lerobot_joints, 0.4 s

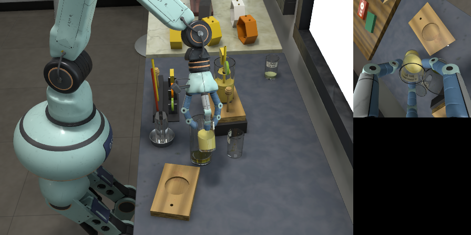R joints 15 5 118 -38 44 -86, 384 -223 194, 6 -49 -87, -12 86 -49, 45, tips 0 -30 146, 26 15 146, -27 15 146. Torso joints 272. Base. Camera 306 -1176 997, 0 78 -63, 100 -3 -4
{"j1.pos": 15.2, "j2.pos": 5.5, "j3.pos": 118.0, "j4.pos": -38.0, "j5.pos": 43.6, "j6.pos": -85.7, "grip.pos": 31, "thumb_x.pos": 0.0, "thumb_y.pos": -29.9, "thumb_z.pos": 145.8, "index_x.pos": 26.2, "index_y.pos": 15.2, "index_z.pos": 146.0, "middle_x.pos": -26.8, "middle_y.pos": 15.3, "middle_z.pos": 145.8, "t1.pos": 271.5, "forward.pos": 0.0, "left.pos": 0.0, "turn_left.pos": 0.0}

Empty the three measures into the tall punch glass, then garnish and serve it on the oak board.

{"j1.pos": 12.6, "j2.pos": 5.4, "j3.pos": 119.6, "j4.pos": -44.5, "j5.pos": 44.5, "j6.pos": -78.2, "grip.pos": 21, "thumb_x.pos": 0.0, "thumb_y.pos": -16.3, "thumb_z.pos": 140.8, "index_x.pos": 8.8, "index_y.pos": 5.4, "index_z.pos": 138.5, "middle_x.pos": -9.1, "middle_y.pos": 5.6, "middle_z.pos": 138.7, "t1.pos": 271.6, "forward.pos": -0.1, "left.pos": -0.1, "turn_left.pos": 0.0}
